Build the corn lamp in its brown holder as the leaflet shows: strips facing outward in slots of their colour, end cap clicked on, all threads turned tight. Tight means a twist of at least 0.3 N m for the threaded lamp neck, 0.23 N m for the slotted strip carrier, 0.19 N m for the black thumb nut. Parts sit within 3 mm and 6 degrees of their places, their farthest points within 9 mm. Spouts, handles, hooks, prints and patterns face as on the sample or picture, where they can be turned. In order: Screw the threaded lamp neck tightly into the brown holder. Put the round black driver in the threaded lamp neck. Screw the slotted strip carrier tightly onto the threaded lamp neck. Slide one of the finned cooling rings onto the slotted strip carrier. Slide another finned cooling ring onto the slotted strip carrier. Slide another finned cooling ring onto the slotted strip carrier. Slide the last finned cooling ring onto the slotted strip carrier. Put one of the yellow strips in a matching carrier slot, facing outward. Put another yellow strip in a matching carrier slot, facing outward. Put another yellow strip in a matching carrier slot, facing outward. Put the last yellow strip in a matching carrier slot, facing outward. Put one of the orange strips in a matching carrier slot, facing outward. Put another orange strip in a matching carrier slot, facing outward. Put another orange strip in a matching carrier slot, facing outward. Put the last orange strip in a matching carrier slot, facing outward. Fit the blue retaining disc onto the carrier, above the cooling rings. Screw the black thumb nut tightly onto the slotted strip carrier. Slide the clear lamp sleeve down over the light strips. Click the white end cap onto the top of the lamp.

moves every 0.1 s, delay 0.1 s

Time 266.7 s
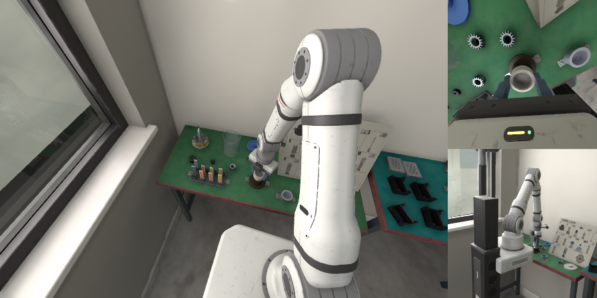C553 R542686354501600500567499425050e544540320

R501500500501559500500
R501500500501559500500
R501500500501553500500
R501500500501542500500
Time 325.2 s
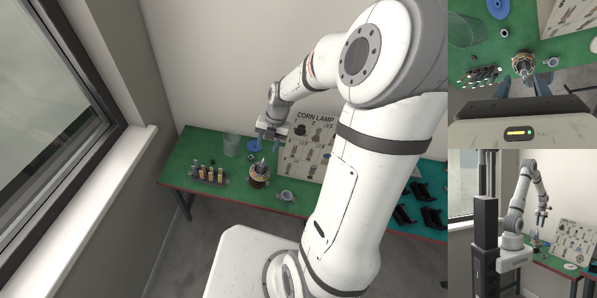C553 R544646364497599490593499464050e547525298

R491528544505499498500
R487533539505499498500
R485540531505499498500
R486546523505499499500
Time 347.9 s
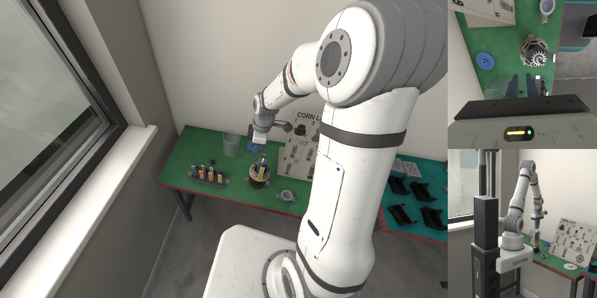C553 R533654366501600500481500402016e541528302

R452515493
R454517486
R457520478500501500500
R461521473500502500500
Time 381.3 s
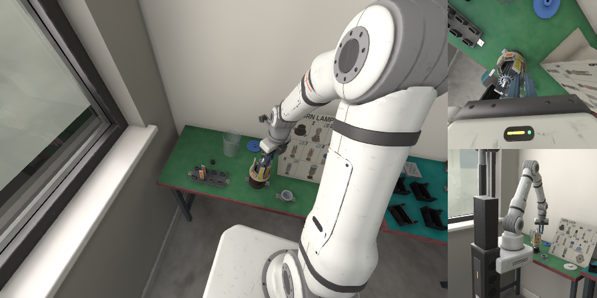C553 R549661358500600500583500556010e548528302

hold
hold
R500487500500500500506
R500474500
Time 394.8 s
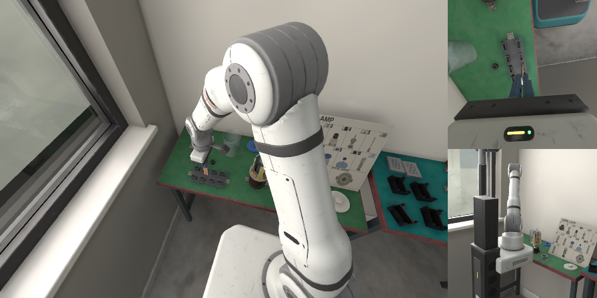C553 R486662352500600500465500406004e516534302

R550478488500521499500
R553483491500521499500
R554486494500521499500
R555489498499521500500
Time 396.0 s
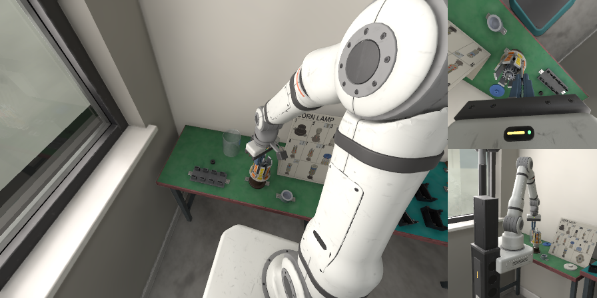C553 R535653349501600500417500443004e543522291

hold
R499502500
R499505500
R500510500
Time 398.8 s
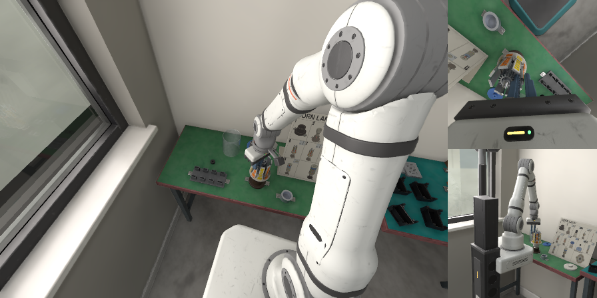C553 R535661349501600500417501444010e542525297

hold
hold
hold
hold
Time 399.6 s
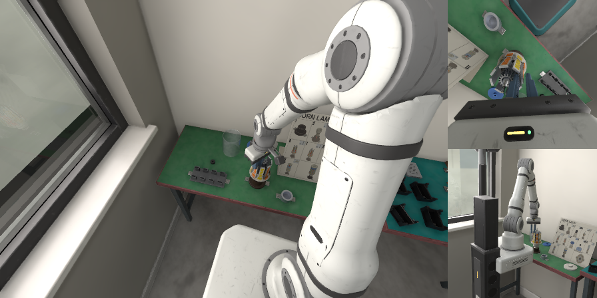C553 R535658349501600500417500444017e542525296

R502454504501500500500
R503461504
R501475507500499500500
R503493521499492499500
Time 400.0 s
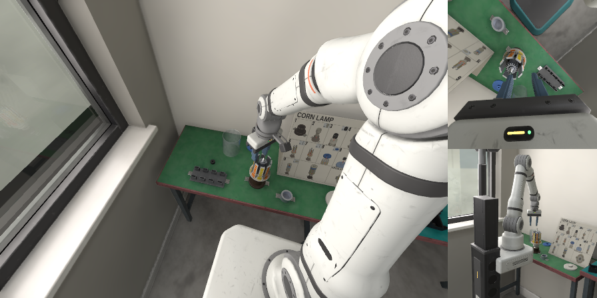C553 R536642350500600501417500444039e544520284

R505507535499484499500
R506519545499472499500
R507524548499463498500
R508527548499458497500
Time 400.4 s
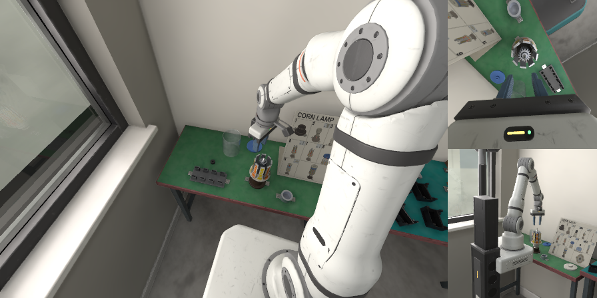C553 R538645364501600499437500423039e544523293

R508529547499457497500
R507531546500457497500
R508533545500456497500
R507536543501456497500
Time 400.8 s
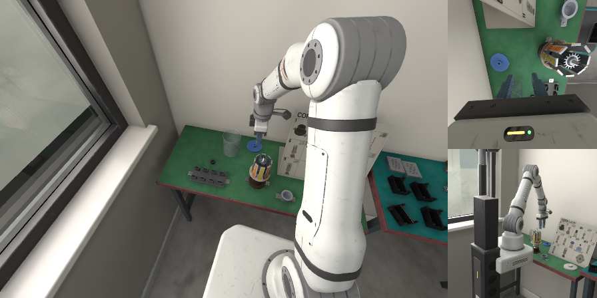C553 R541657383506600500492500400039e543535313

R506538541501457497500
R506541537501457497500
R505544533502458498500
R504548525502463498500
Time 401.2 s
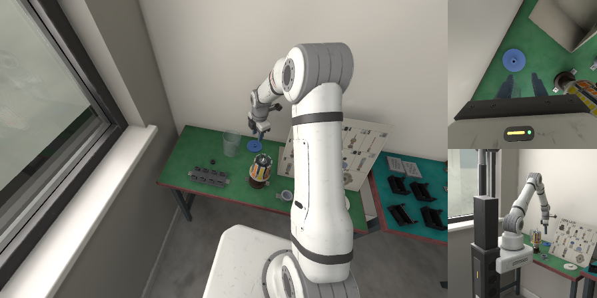C553 R543674400509600504550499414039e543549329

R502547518502470498500
R501539510502481499500
R500527504501491500500
R500514500
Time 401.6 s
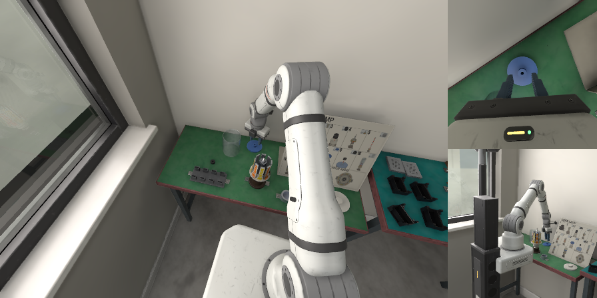C553 R544691406508599509578500437039e543562339

hold
hold
hold
R500499500
hold
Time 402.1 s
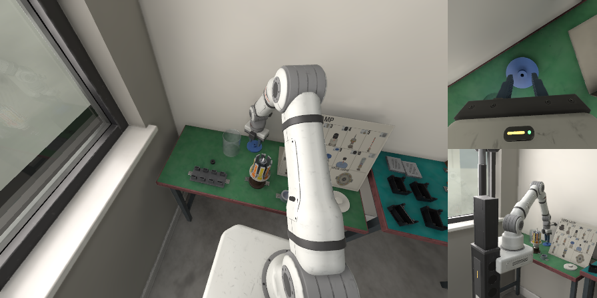C553 R544693406507599509579500438039e543565340

R500499500
hold
R500499500
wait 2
R500506501
R500512501
R500515500
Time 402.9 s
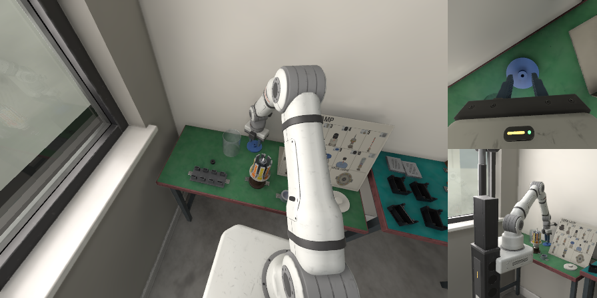C553 R544695407507599509579500438039e543565341

R500513500
R500508499
hold
hold
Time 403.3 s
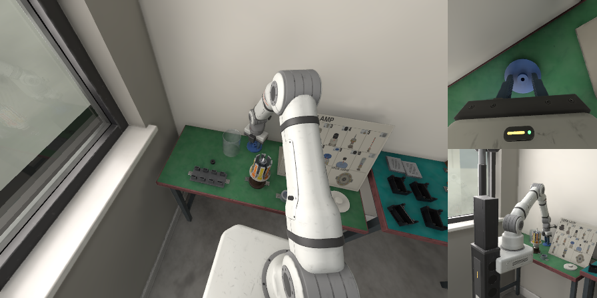C553 R544699406507599509578500438039e543569343

R500500500500500500461
hold
hold
hold
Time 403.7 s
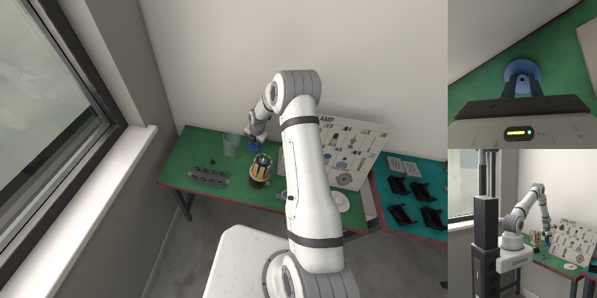C553 R544699407507599509578500438023e543569343

hold
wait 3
R500487500
R500472499
R500454498
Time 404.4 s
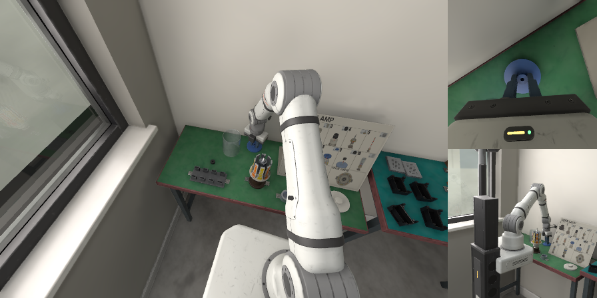C553 R544698406508599509579500438022e543568342

R500446495
R500442492
R500443488
R499444482
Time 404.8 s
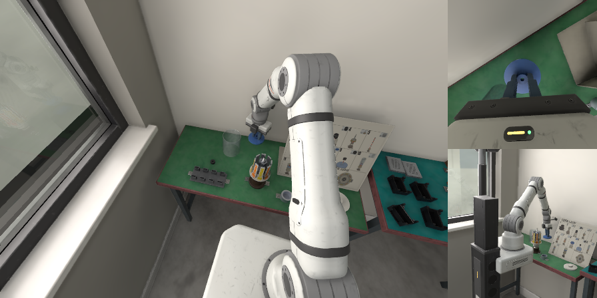C553 R544678405507599510578500438022e543554333

R499446477
R499451469
R498456463
R498463456
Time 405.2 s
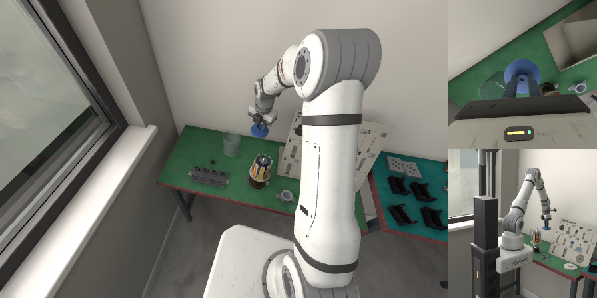C553 R544656396507599510579500438022e544538318

R498469451
R498477447
R498483445
R498492444
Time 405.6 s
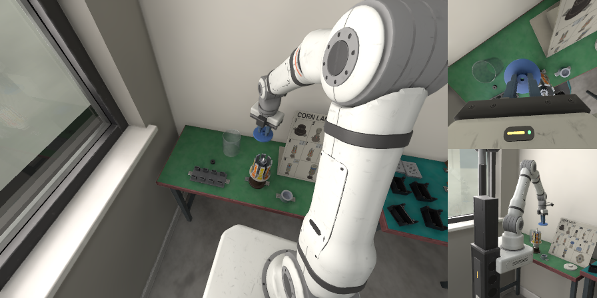C553 R543643376507599510578500438022e544526299

R498499448
R498506462
R499511478
R500509492
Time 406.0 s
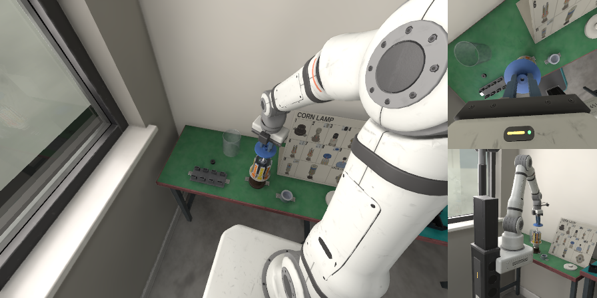C553 R542641357508599510579500438022e545520284

R500504498
hold
R500500500
hold
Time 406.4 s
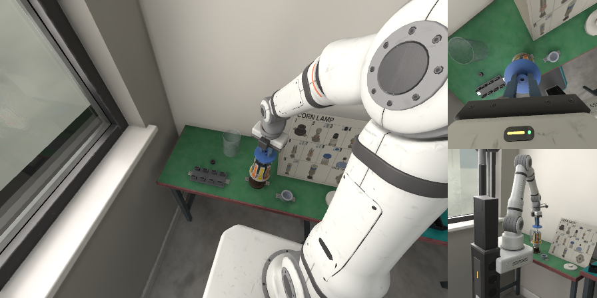C553 R542644354508599509578500438022e545520283

hold
hold
R501501500
hold
hold
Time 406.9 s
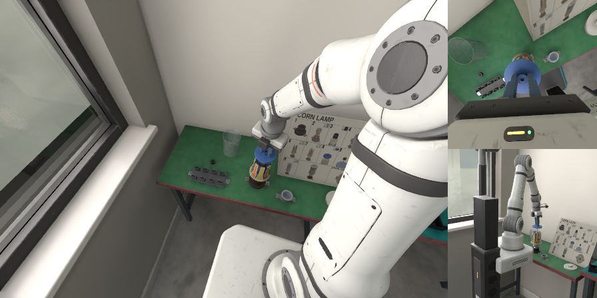C553 R542644354507599509578500438022e545520284

hold
R499501499
R499503499
R499509499
R500514500
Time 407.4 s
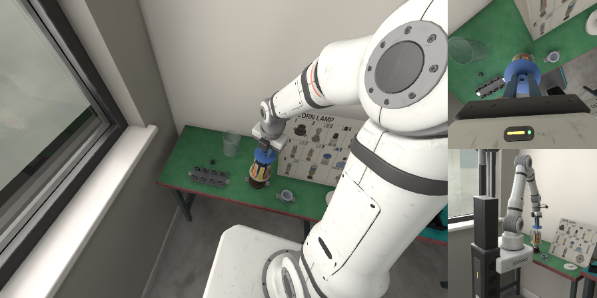C553 R542645354508599509578500438022e545520284

R500518500
R500519500
R500518500
R500515500
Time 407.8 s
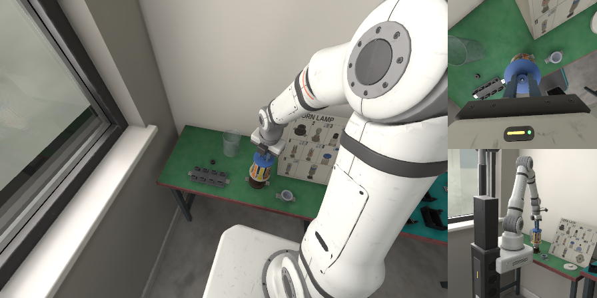C553 R542652354508599509578500438022e544522289

R500510499
hold
hold
hold
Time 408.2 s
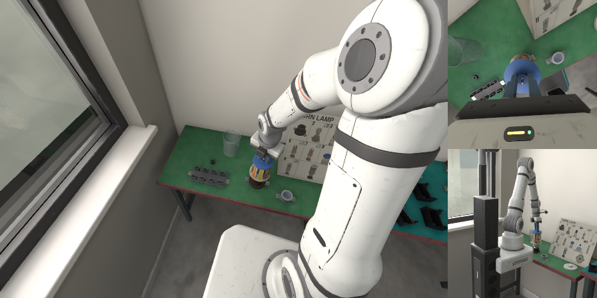C553 R542655354508599509579500438022e544523293

hold
hold
hold
R500500500500500500511
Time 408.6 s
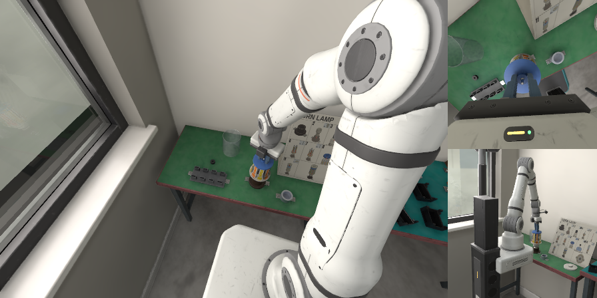C553 R542655354508599509579500438022e544523293

hold
hold
hold
hold
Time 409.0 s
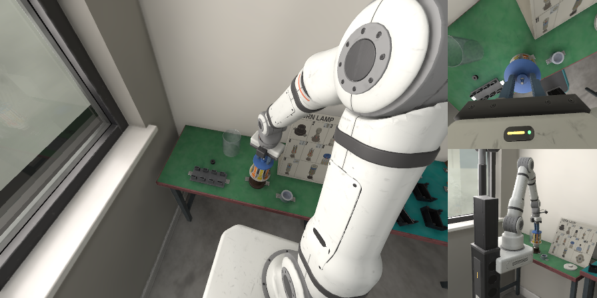C553 R542655354508599509579500438032e544523293

hold
hold
hold
hold
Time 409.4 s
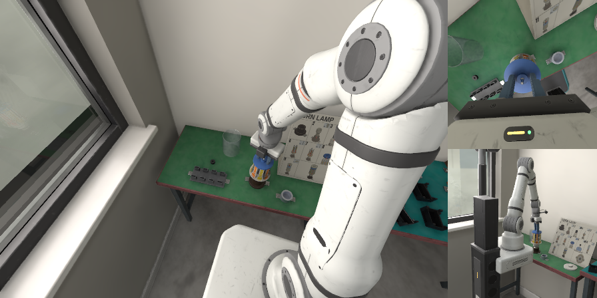C553 R542655354508599509579500438033e544523293

R500488500
R500475500
R500464500
R499464500500500500507
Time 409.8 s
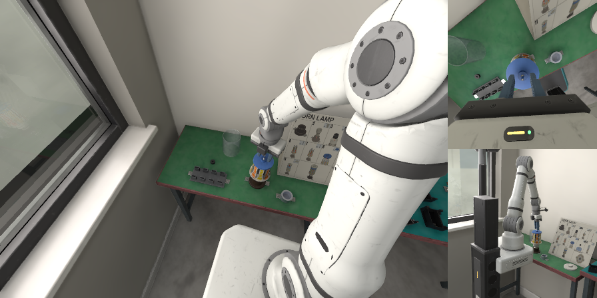C553 R542649354507599509579500438033e544521289

R493474504500499500500
R485488508500496500500
R472504515499487500500
R461515520498476501500
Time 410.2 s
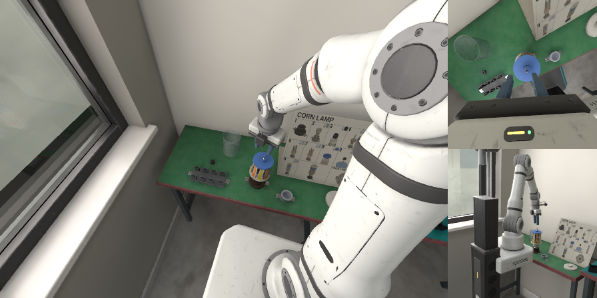C553 R538640356507599510581500441040e544519282

R456523523498467501500
R455526523498462501500
R456529521498459501500
R457530521498458501500
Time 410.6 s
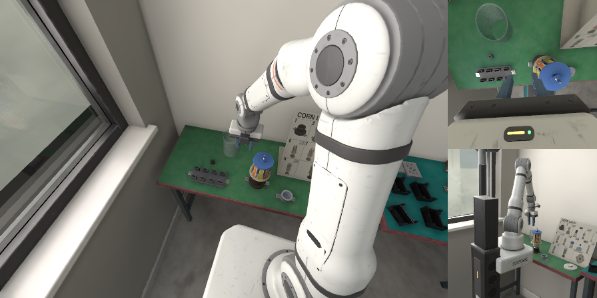C553 R520650365502600508599499484040e538524295

R459532521497459500500
R461534520497459499500
R462537518498459499500
R465540517498459499500
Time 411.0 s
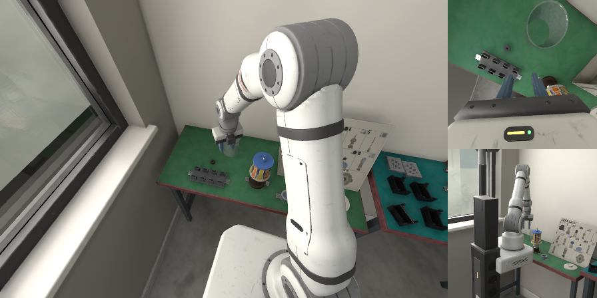C553 R504663373499600504591499542040e528535310

R469543515498459499500
R473545514499460499500
R479547511499465499500
R486547507500472499500
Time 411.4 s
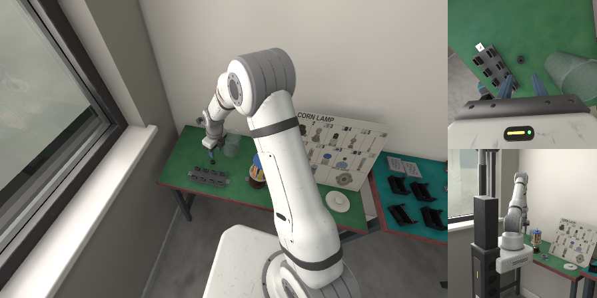C553 R492681379499600500554500584040e518549323

R493539504500483499500
R497527501500493500500
R499513500
hold
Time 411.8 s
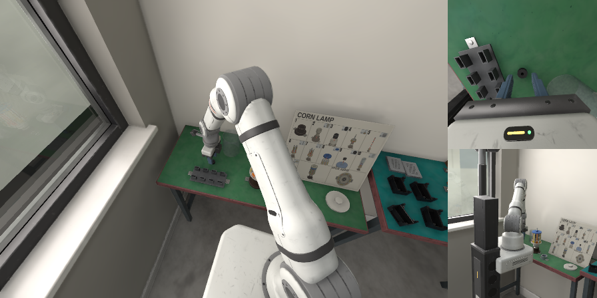C553 R489695381501600499536501593040e512561330

hold
hold
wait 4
R500505499
R500511499
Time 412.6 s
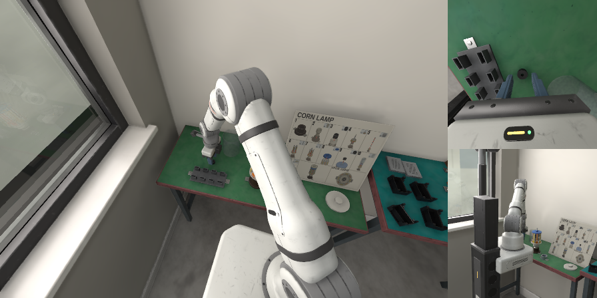C553 R489696381500600500536500593040e512562331

R500514499
R500512500
R500507500
hold
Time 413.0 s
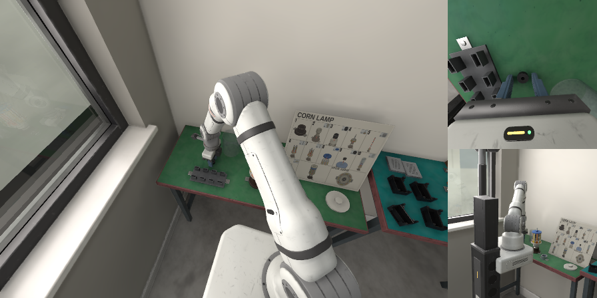C553 R489701381500600499536500593040e511565332

hold
R500500500500500500461
hold
hold
hold
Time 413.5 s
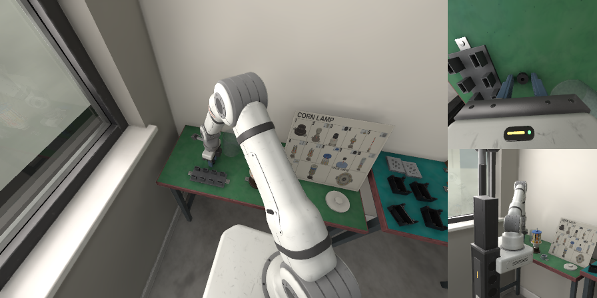C553 R489701381500600499536500593033e511566333

hold
hold
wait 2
R500486500500498500500
R501471499500496500500
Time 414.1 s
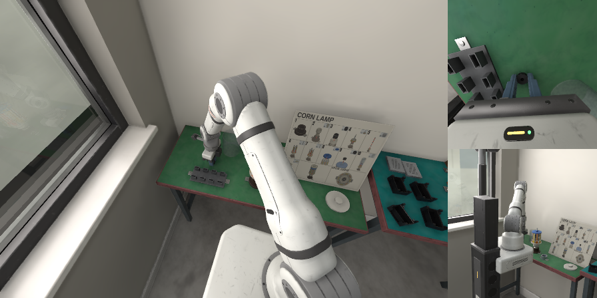C553 R489701381500600499536500593023e511566333

R504454498501487500500
R508447495500476500500
R514444493500467500500
R520446490500463499500
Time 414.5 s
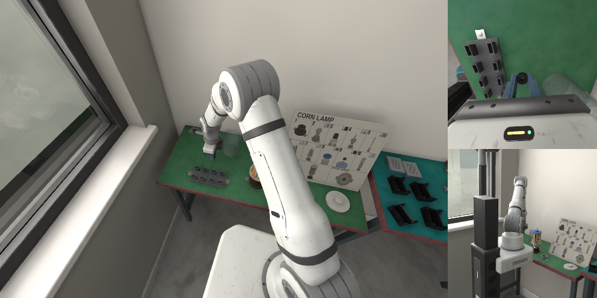C553 R490685380500600500519500598023e515554326

R527449487500461499500
R532453484500460499500
R537458482500460500500
R541463480499460500500
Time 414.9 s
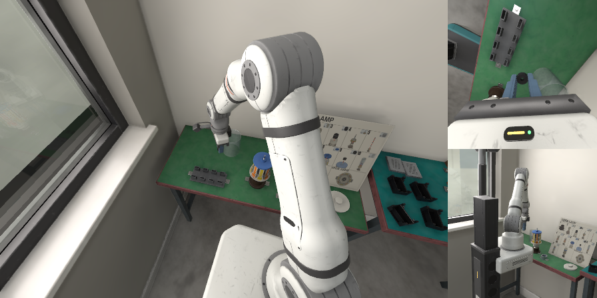C553 R500664375500600501466499594023e524539314

R544468478499460499500
R546472477500460499500
R548475476500460499500
R549479475500462499500
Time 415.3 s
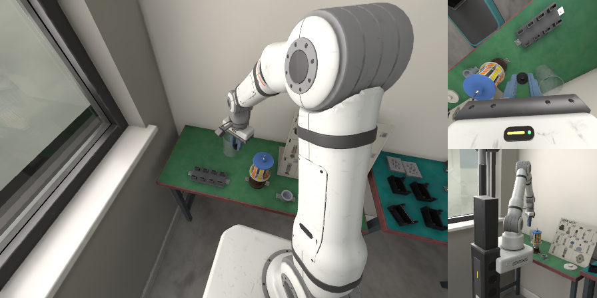C553 R518651366500600500421500561023e535528301

R548485476500468499500
R544491478500475500500
R532499484500485500500
R519506491
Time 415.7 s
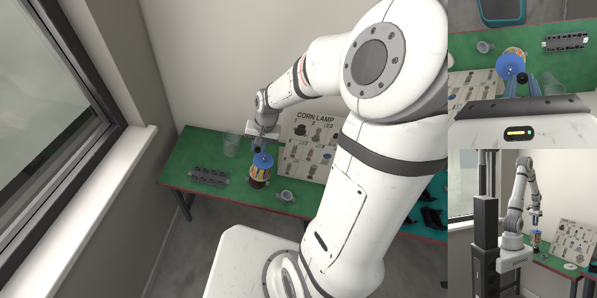C553 R537644356500600501402500520023e544521289

R508507497499498499500
hold
hold
hold
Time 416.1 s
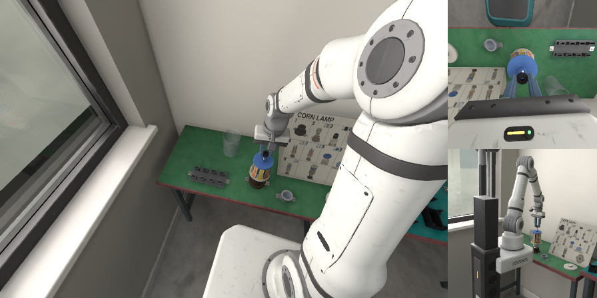C553 R542646354500600500401500514023e546521288

R499502499
R500505499
R500509500
R500513500
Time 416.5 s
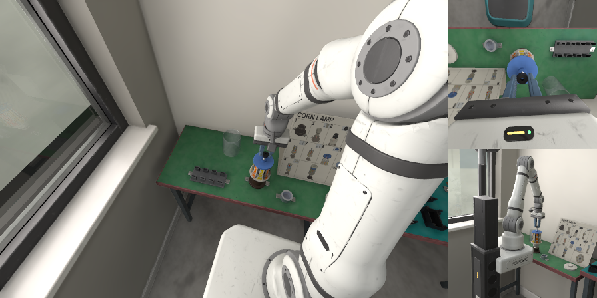C553 R542647354500600500401500514023e546521289

R500514500
R500512500
hold
R499503499
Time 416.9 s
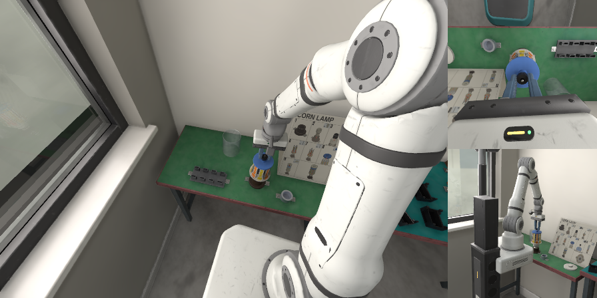C553 R542652354500600500401500514023e546523293

hold
hold
hold
hold
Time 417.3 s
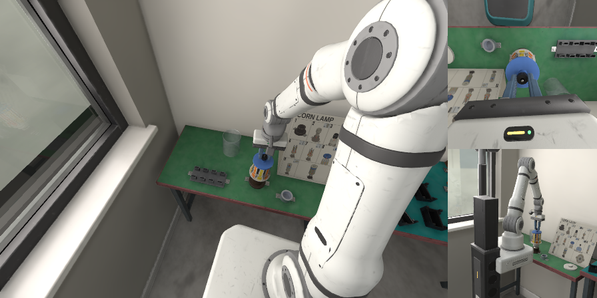C553 R542652354500600500401500514023e546523293

R499503499500504500500
R499503499500523500500
R499503499500545501500
R499503499500557501500
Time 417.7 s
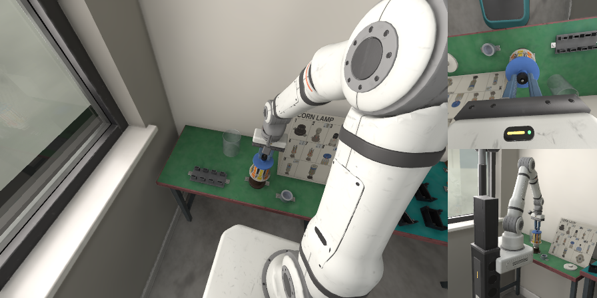C553 R542652354501600500406500533023e546523293

R499503499500560500500
R499503499500560500500
R499503499501560501500
R499503499501560501500
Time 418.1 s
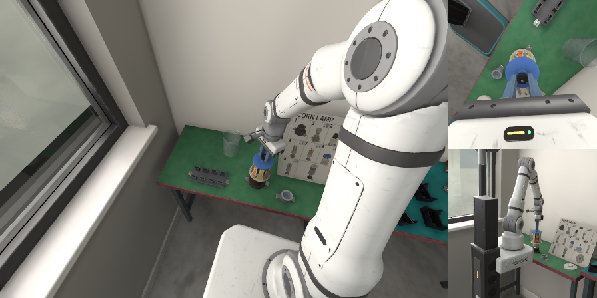C553 R542652354501600500461500592023e545523293

R499503499500560501500
R499503499500560501500
R499503499500560500500
R499503500501561500500
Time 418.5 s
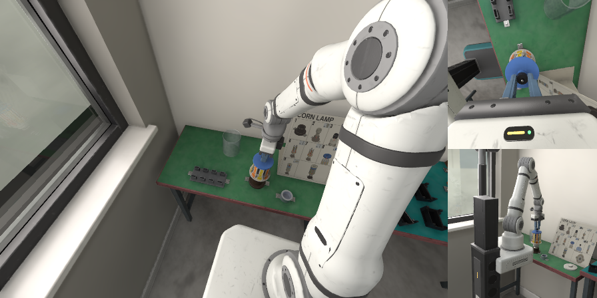C553 R542652354501600500542500591023e546523293

R499503500501561501500
R499503500501560501500
R499503500500560500500
R499503500500560500500
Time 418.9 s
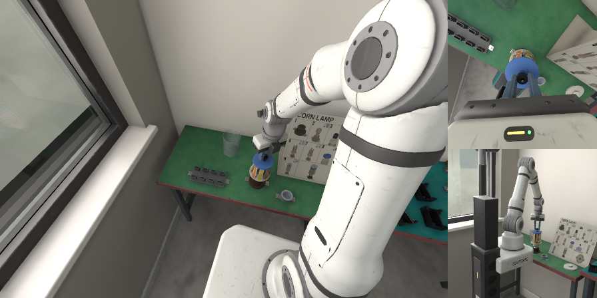C553 R542652354500600500595500530023e546523293

R499503500500560500500
R499503500501560501500
R500503500501560501500
R500503500500561501500
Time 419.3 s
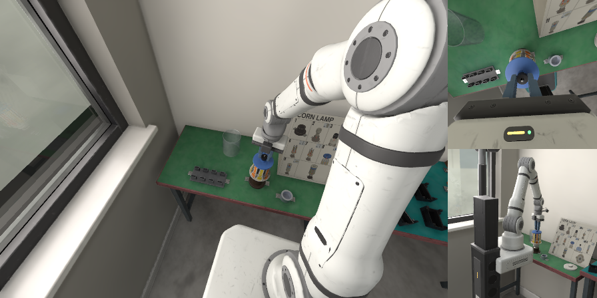C553 R542652354500600500586500449023e546523293

R499503500500561501500
R499503500500560500500
R499503500501560500500
R500503499501560501500
